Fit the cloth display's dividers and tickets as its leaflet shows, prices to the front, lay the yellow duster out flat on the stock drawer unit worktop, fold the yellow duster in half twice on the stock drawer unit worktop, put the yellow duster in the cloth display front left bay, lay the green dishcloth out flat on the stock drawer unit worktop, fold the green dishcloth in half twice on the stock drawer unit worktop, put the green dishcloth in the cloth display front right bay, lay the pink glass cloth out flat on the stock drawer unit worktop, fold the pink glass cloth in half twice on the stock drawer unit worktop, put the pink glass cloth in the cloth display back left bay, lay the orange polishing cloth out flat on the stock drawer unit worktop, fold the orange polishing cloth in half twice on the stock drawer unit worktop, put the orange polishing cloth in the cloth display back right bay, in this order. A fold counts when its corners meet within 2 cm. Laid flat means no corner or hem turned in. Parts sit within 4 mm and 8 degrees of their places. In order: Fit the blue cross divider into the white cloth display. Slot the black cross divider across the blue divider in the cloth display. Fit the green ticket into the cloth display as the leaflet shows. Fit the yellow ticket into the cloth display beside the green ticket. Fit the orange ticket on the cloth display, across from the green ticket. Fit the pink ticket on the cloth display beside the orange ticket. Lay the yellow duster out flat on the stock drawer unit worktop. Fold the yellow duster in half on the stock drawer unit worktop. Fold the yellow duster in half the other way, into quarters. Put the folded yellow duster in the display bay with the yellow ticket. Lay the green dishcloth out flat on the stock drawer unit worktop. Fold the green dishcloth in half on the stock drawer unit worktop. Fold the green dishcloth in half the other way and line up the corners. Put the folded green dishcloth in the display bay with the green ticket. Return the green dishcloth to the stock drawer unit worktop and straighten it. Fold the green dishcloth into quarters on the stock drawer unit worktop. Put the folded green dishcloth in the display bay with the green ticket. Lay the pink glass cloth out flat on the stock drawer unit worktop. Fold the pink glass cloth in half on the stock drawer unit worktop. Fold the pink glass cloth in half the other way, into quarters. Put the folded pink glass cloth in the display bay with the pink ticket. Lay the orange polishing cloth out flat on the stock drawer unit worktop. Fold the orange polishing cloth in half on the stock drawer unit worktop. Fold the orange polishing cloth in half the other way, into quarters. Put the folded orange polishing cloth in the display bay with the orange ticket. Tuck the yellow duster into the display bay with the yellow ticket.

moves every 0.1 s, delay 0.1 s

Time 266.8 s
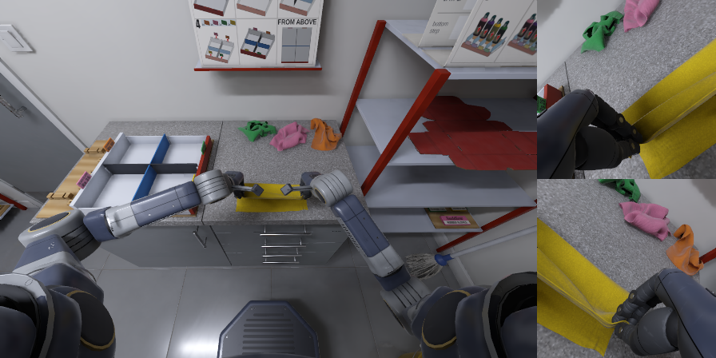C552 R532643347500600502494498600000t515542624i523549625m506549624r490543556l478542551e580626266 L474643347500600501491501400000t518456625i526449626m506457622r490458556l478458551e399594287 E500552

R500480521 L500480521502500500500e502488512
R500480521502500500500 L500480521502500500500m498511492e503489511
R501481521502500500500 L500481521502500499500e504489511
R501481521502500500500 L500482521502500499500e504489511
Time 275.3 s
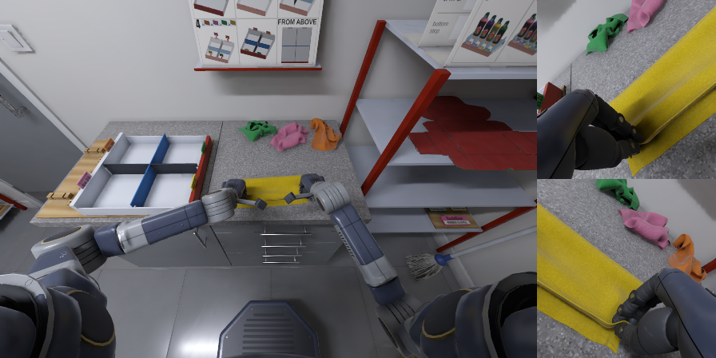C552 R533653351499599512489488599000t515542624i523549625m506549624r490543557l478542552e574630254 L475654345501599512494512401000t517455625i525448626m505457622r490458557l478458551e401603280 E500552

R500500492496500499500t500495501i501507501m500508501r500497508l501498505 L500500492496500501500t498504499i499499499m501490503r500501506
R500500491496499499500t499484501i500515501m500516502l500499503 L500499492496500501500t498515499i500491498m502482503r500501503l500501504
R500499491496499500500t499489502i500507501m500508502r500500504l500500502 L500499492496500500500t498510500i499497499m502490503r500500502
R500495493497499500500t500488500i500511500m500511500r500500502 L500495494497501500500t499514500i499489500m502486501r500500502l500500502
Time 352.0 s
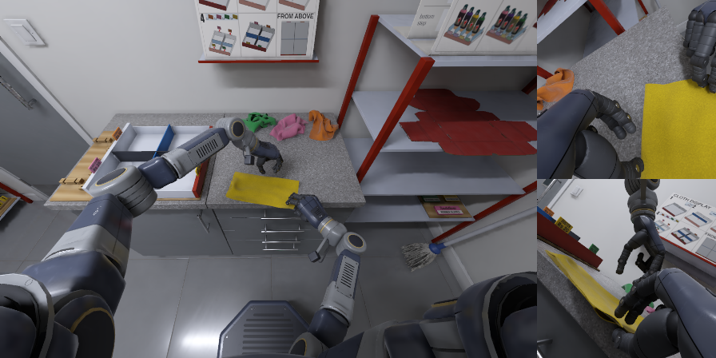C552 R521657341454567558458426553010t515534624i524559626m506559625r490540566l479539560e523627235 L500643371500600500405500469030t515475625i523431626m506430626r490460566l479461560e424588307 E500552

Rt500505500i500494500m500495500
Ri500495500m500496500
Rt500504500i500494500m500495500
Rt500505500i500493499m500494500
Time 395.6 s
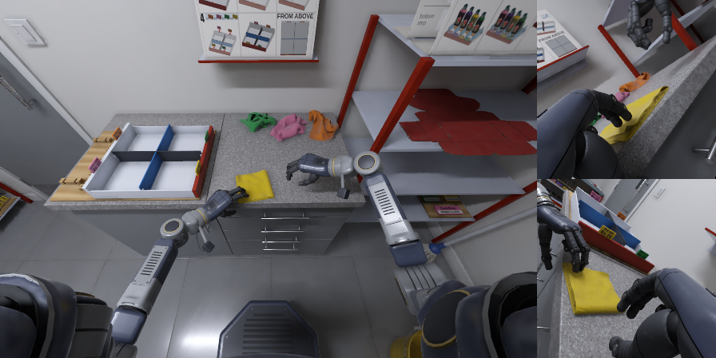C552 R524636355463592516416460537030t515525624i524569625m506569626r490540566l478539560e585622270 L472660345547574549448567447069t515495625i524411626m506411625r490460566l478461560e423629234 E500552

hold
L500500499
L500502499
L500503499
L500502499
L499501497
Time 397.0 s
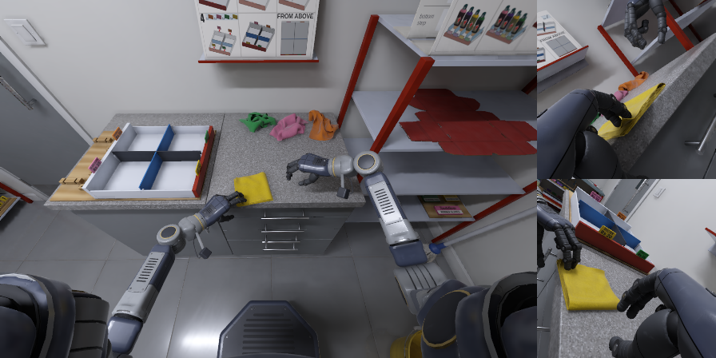C552 R524636356463592516416460537030t515525624i524569625m506569626r490540566l478539560e585622270 L470662341547574549448568447070t515495625i524410626m506410625r490460566l478461560e422628230 E500552

L498501495
L499500497
L500500498
hold
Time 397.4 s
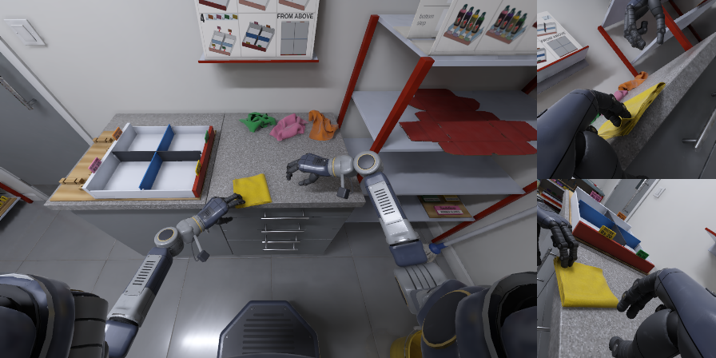C552 R524636356463592516416460537030t515525624i524569625m506569626r490540566l478539560e585622270 L469663339547574549448568447071t515495625i523410625m506410625r490460566l478461560e420627228 E500552

Li500502500m500502500
hold
L501498499t500497500i500505500m500505500e493497503
L502496500500501499500m500505500e490496504
L502494501t500490500i500512500m500512500e491497505
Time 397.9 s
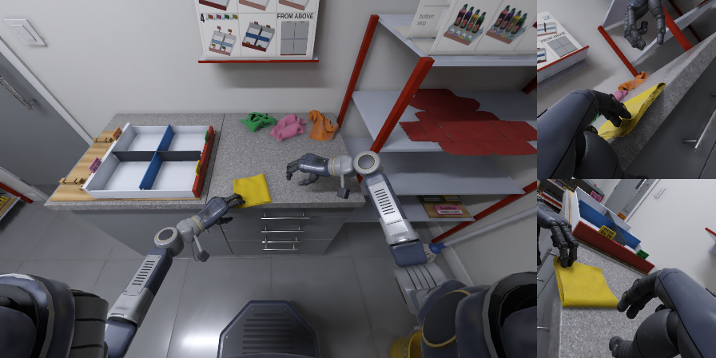C552 R524636356463592516416460537030t515525624i524569625m506569626r490540566l478539560e585622270 L469662339547574548448568447067t515494625i523412625m506412625r490460566l478461560e418626229 E500552

L502493502t500490500i500512500m500511500e491497504
L503493501t500490500i500512500m500512500e491496504
L503493501t500491500i500510500m500511500e492496504
L503493501t500491500i500512500m500512500e492497504
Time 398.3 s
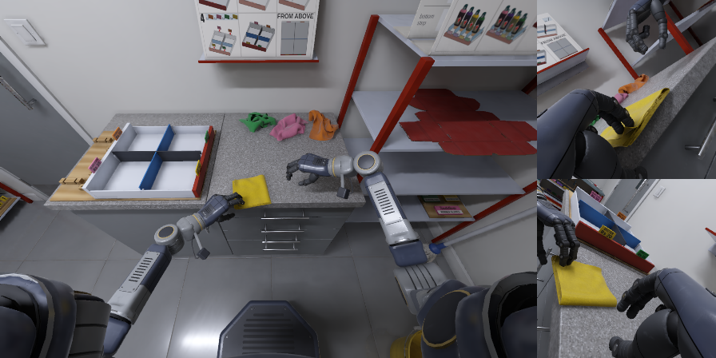C552 R524636356463592516416460537030t515525624i524569625m506569626r490540566l478539560e585622270 L471660340548573548448568448042t515483625i523426626m506426625r490460566l478461560e414625231 E500552

L503494501t500490500i500506500m500505500e492497505
L503495502t500489500i500507500m500507500e493497505
L503495502t500489500i500506500m500506500e496498504
L503496501501500500500t500495500i500506500e499500503
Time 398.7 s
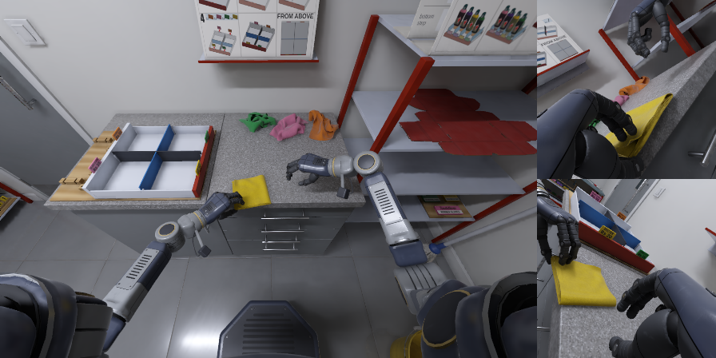C552 R524636356463592516416460537030t515525624i524569625m506569626r490540566l478539560e585622270 L472658341548573548448568448023t515473625i524435626m506434626r490460566l478461560e411624232 E500552

L502497501t500494500i500506500m500506500
L501498500t500498499i500502499m500501499
Lt502484494i499508497m500507496r500500499l501500498
L500499499t503472488i498514495m499513494r500500497
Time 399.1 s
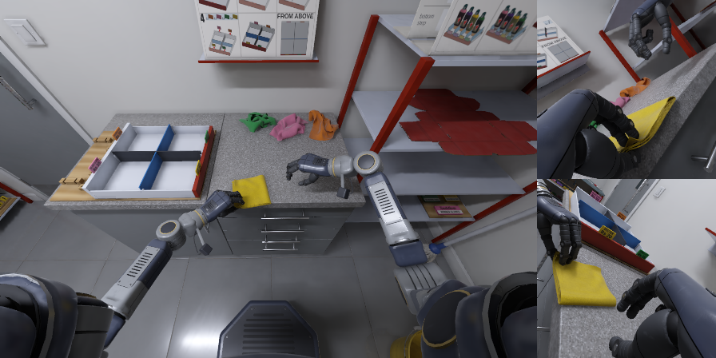C552 R524636356463592516416460537030t515525624i524569625m506569626r490540566l478539560e585622270 L473656342548573549448568448008t515465625i524442626m506441626r490460566l478461560e411623233 E500552

Lt504467483i497517493m499517492l501500497
Lt504468483r500500497
Lt504467482i496517492r500500497l501500497
Lm497515492r500500497
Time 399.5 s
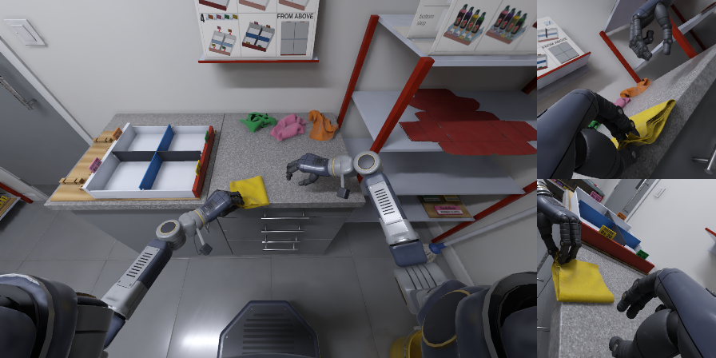C552 R524636356463592516416460537030t515525624i524569625m506569626r490540566l478539560e585622270 L473656342548573549449569448001t516460623i524444625m508444624r490460562l479461557e411623233 E500552

L500501499m497516492r500500497l500500498
Lt504467482r500500497l500500498
Ll500500498
Lr499499498l500499498
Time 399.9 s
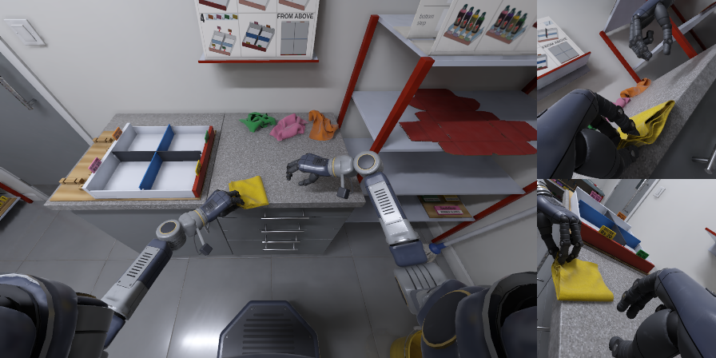C552 R524636356463592516416460537030t515525624i524569625m506569626r490540566l478539560e585622270 L473656342548573549449568448001t515460623i525444625m501445624r491460559l479461554e411623233 E500552

hold
Ll500499499
Lr500499499l500499499e508504498
Le517508495
Lr500499499l500499499e522510494
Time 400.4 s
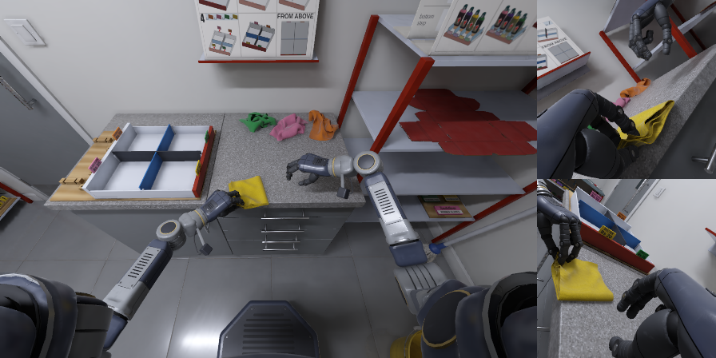C552 R524636356463592516416460537030t515525624i524569625m506569626r490540566l478539560e585622270 L473656342548573549449568448001t515460623i525444625m501445624r490459557l478459552e415625232 E500552

Lr500499499e523510495
L500498500498501501500r500498499
L501494501497502503500e493498507
L501489502496503505500e481493513
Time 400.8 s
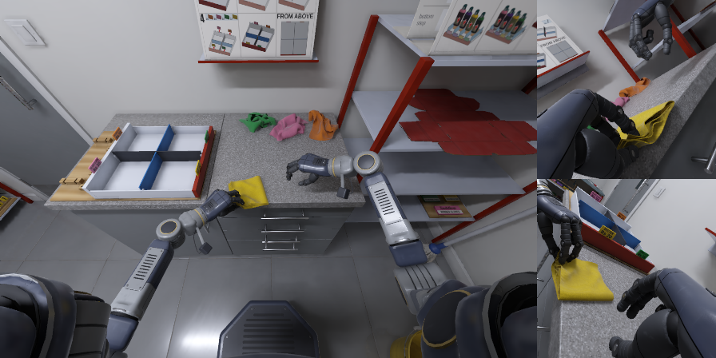C552 R524636356463592516416460537030t515525624i524569625m506569626r490540566l478539560e585622270 L473655342547575546446566448000t515460623i525444625m501446624r490457556l478458551e418627232 E500552

L502484503494504506500e471488520
L502481504493504507500e466482527
L503479505494504508500
L503478506494503508500
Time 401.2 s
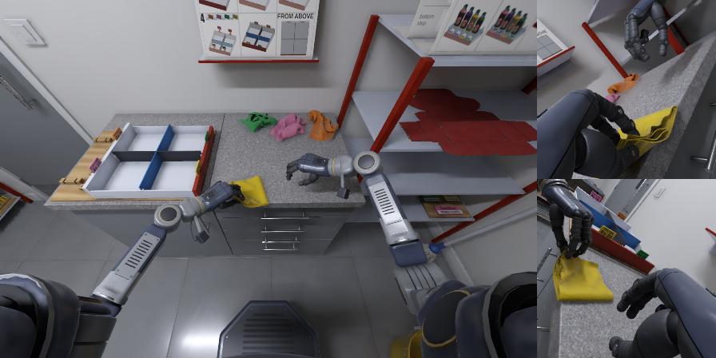C552 R524636356464592516416460537030t515525624i524569625m506569626r490540566l478539560e585622270 L473648344541584536436554445000t516460623i525444625m501446624r490457556l478458551e404620243 E500552

L504477508493501508500
L505476509493500508500
L505476509493499508500
L504477509493499508500
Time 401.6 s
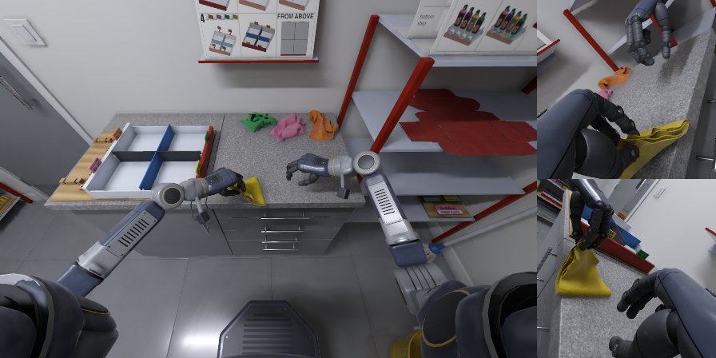C552 R524636355464592516416460537030t515525624i524569625m506569626r490540566l478539560e585622269 L475638348530592526430540441000t516460623i525444625m501446624r490457556l478458551e395609258 E500552

L504477509494499507500
L503477509495499506500e495476533
L502477510495498506500
L501477511495498505500
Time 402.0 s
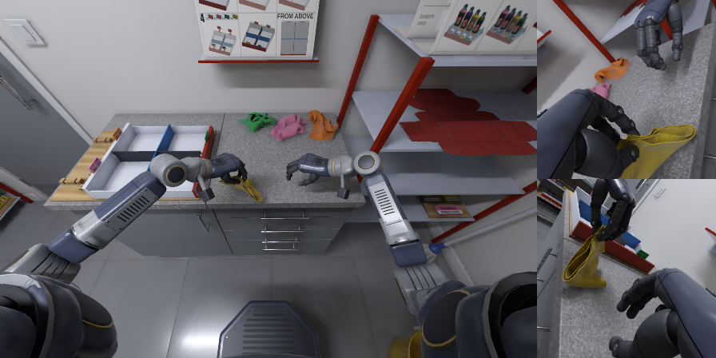C552 R524636355463592516416460537030t515525624i524569625m506569626r490540566l478539560e585622269 L475629352520596518427527437000t516460623i525444625m501447624r490457556l478458551e392598273 E500552

L501478511496498505500
L501479511496498505500
L501478511495499505500
L500478511495499505500
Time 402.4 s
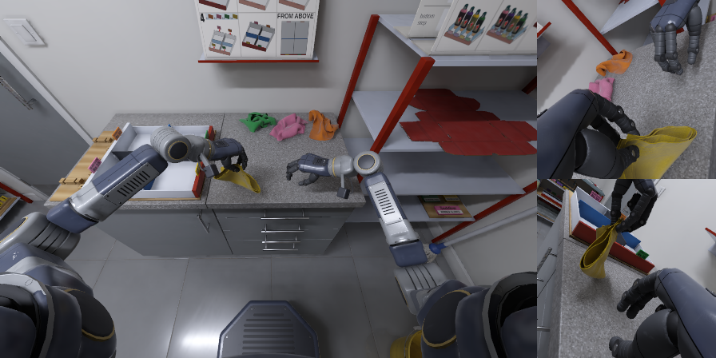C552 R524636355464592516416460537030t515525624i524569625m506569626r490540566l478539560e585622269 L475619357512599511427516433000t516461623i525444625m501447623r490457556l478458551e393589284 E500552

L500478511496498505500
L498479510497498504500
L495479510498498503500e504479514
L493479511498498502500e503479512
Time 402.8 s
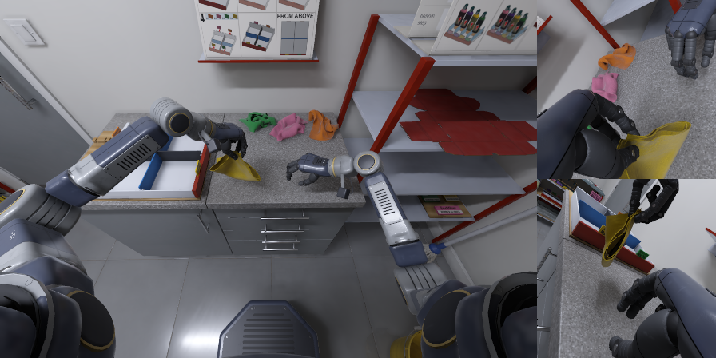C552 R524636355463592516416460537030t515525624i524569625m506569626r490540566l478539560e585622269 L474610362506600506428508431000t516461623i525444625m501447623r490457556l478458551e395579291 E500552

L492479511498499502500
L492480511498499502500
L491481510498499502500
L488483510499499502500
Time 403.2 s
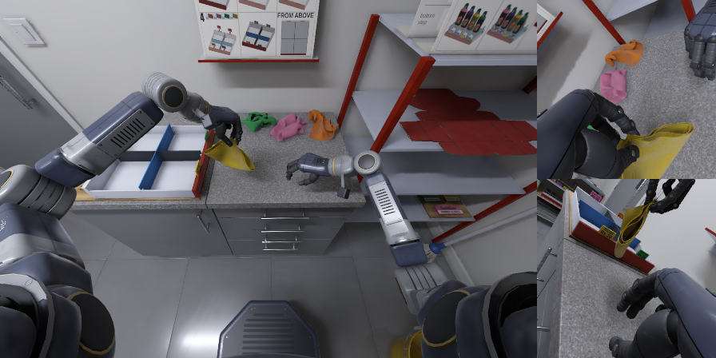C552 R524636355463592516416460537030t515525624i524569625m506569626r490540566l478539560e585622269 L470601367503600502429504429000t516461623i525444625m501447623r490457556l478458551e397572295 E500552

L486484510499499502500
L484484509499500502500
L483484509499500501500
L486487508499500501500
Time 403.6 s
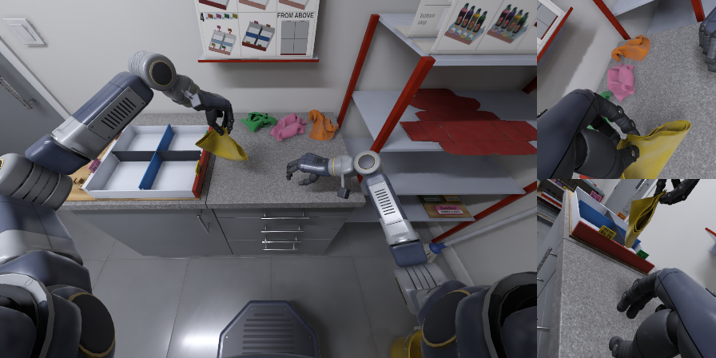C552 R524636355463592516416460537030t515525624i524569625m506569626r490540566l478539560e585622269 L464595371501600501430501429000t516461623i525444625m501447623r490457556l478458551e397568296 E500552

L491491505
L495494502
hold
L500499499
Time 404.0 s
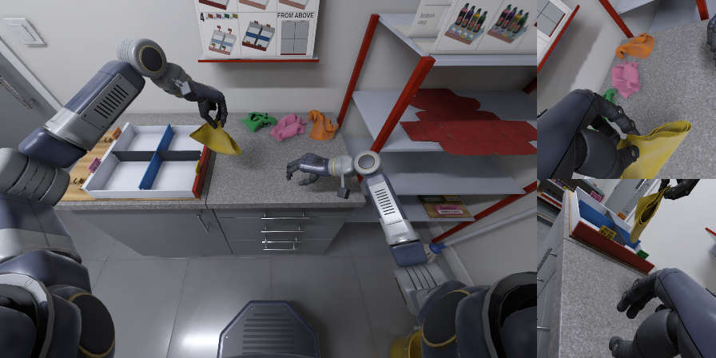C552 R524636355463592516416460537030t515525624i524569625m506569626r490540566l478539560e585622269 L460592374500600500430500429000t516461623i525444625m501447623r490457556l478458551e397566297 E500552

hold
hold
hold
hold
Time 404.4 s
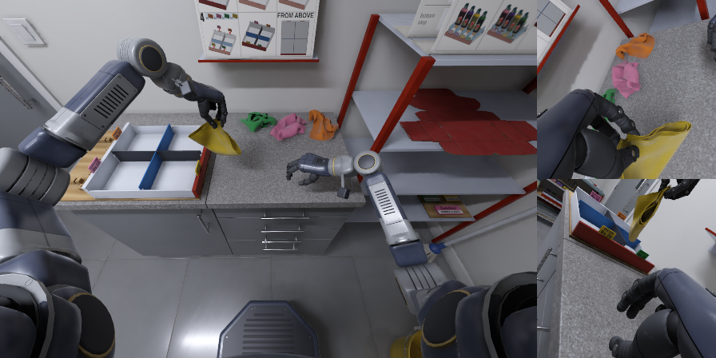C552 R524636355463592516416460537030t515525624i524569625m506569626r490540566l478539560e585622269 L460592374500600500430500429000t516461623i525444625m501447623r490457556l478458551e398566297 E500552

hold
hold
hold
hold
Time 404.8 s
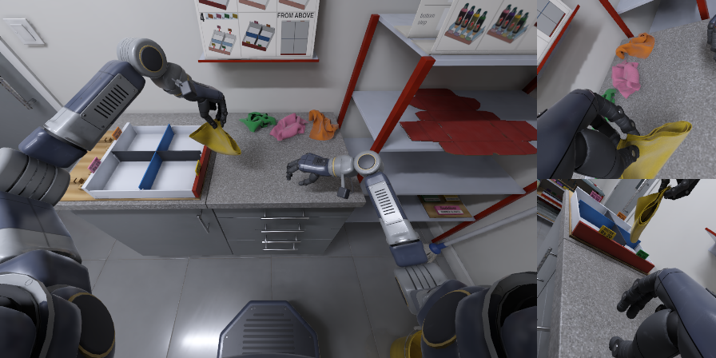C552 R524636355463592516416460537030t515525624i524569625m506569626r490540566l478539560e585622269 L461592374500600500430500429000t516461623i525444625m501447623r490457556l478458551e398566297 E500552

hold
hold
hold
hold
hold
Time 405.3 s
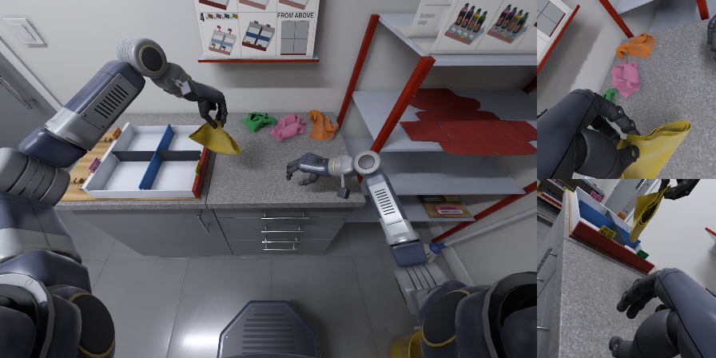C552 R524636355463592516416460537030t515525624i524569625m506569626r490540566l478539560e585622269 L461592374500600500430500429000t516461623i525444625m501447623r490457556l478458551e398566297 E500552

hold
hold
hold
L495500500500501499500e499499499
L489500502500502497500
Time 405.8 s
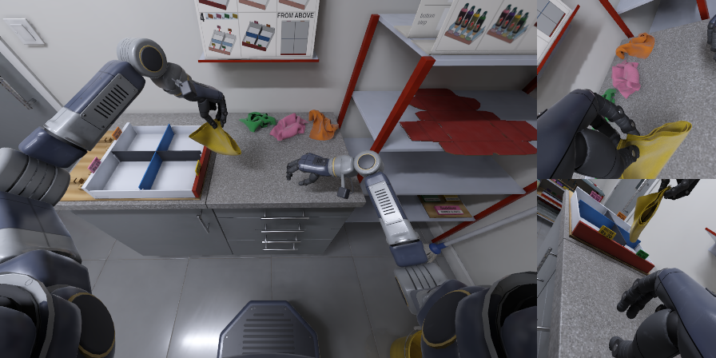C552 R524636355463592516416460537030t515525624i524569625m506569626r490540566l478539560e585622269 L460592374501600500429501429000t516461623i525444625m501447623r490457556l478458551e397566297 E500552

L483500503501504495500
L479500504501505494500
L478499505501505494500
L478499505501504494500
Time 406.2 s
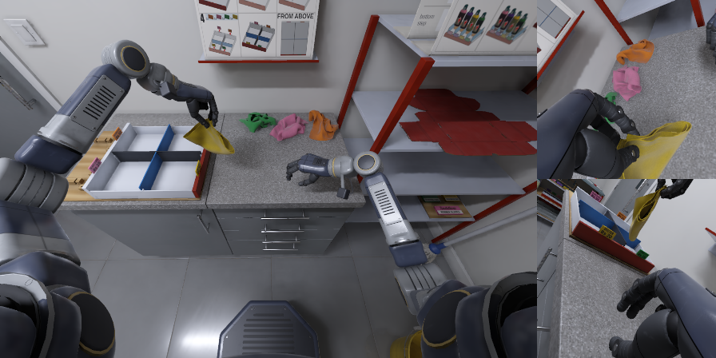C552 R524636355463592516416460537030t515525624i524569625m506569626r490540566l478539560e585622269 L452593376509600501425508434000t516461623i525444625m501447623r490457556l478458551e396570294 E500552

L478500504501504494500
L478500504501505494500
L479501504501505494500e501502501
L479504504500506493500e503502502
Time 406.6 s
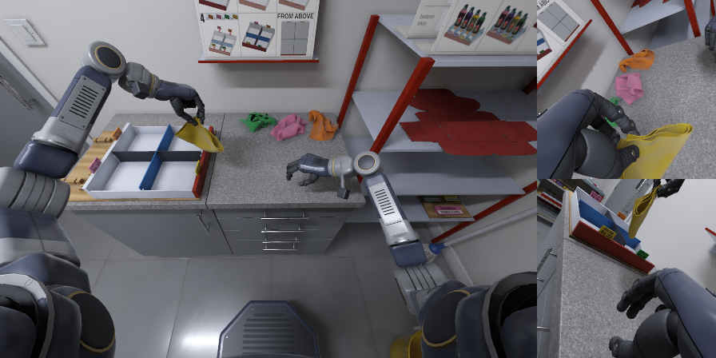C552 R524636355463592516416460537030t515525624i524569625m506569626r490540566l478539560e585622269 L442593379519598502422516440000t516460623i525444625m501447623r490457556l478458551e395573293 E500552

L478505504500506493500e505502504
L479505503501505493500
L479505503501505494500
L478505503500506494500
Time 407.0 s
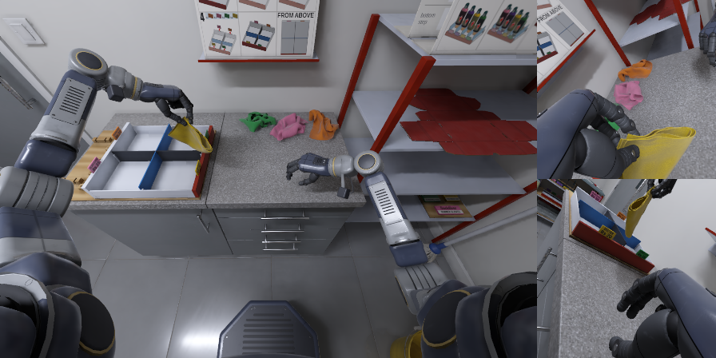C552 R524636355464592516416460537030t515525624i524569625m506569626r490540566l478539560e585622269 L434595380528596501419524446000t516460623i525444625m501447623r490457556l478458551e396573294 E500552

L480506503500505494500
L482509502501504494500
L484512501501504496500
L487515500501503497500
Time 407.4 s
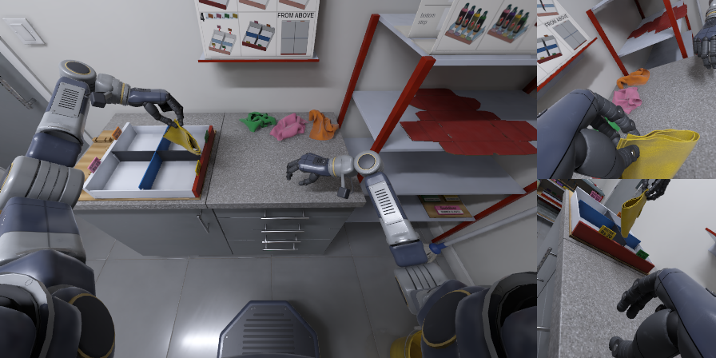C552 R524636355464592516416460537030t515525624i524569625m506569626r490540566l478539560e585622269 L424599382537593499418533453000t516460623i525444625m501447623r490457556l478458551e402570300 E500552

L489516499501502497500
L491512497i495518492
L496505497
L500501497500500500500
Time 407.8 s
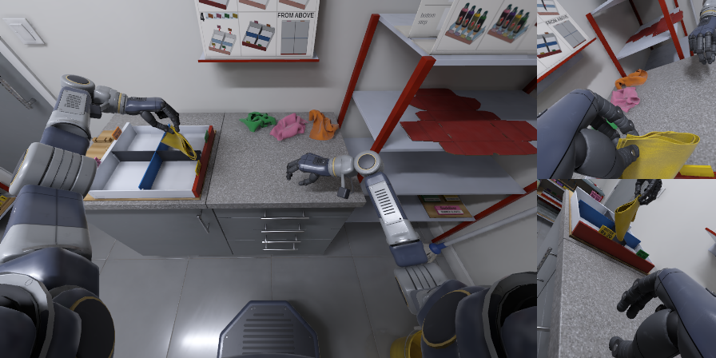C552 R524636355464592516416460537030t515525624i524569625m506569626r490540566l478539560e585622269 L420605382540591499418536455000t516458623i520443625m501448623r490457556l478458551e407568304 E500552

hold
hold
hold
hold
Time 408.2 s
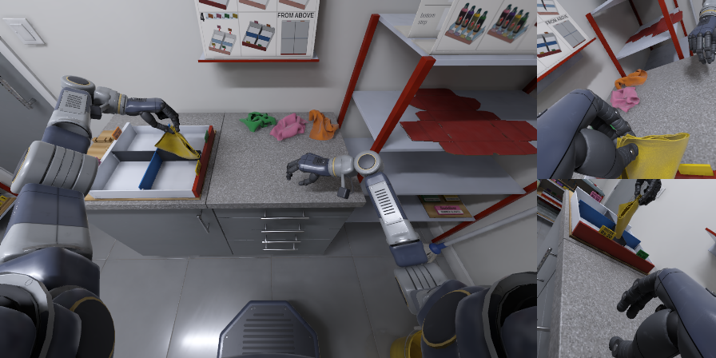C552 R524636355464592516416460537030t515525624i524569625m506569626r490540566l478539560e585622269 L420605382541591499418536455000t515458623i519443625m501448623r490457556l478458551e407568304 E500552

hold
hold
hold
hold
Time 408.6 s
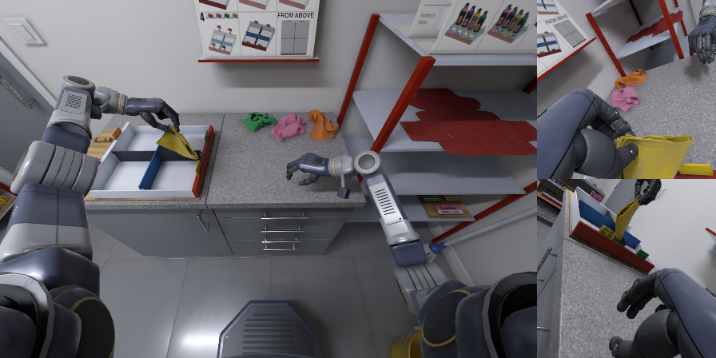C552 R524636355464592516416460537030t515525624i524569625m506569626r490540566l478539560e585622269 L420605382541591499418536455000t515458623i519443625m501448623r490457556l478458551e407568304 E500552

hold
hold
hold
hold
